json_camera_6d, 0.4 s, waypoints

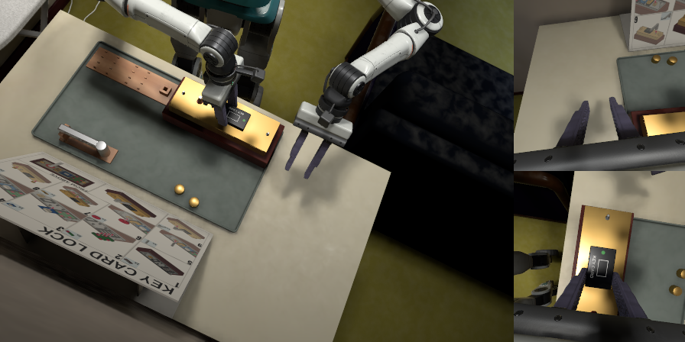R -77 -156 1039, 0 37 93, -41 85 -34, 50. L 106 -6 995, -34 73 59, -92 -40 -3, 41. Base. Camera 1044, 16 -30 -94
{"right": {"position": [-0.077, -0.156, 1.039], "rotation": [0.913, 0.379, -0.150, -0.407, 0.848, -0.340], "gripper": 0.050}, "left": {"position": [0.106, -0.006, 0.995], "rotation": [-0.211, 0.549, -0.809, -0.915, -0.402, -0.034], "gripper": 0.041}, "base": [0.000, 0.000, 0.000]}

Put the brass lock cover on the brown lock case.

{"right": {"position": [-0.077, -0.156, 1.039], "rotation": [0.913, 0.379, -0.150, -0.407, 0.847, -0.340], "gripper": 0.065}, "left": {"position": [0.106, -0.006, 0.995], "rotation": [-0.211, 0.548, -0.809, -0.915, -0.402, -0.034], "gripper": 0.041}, "base": [0.000, 0.000, 0.000]}
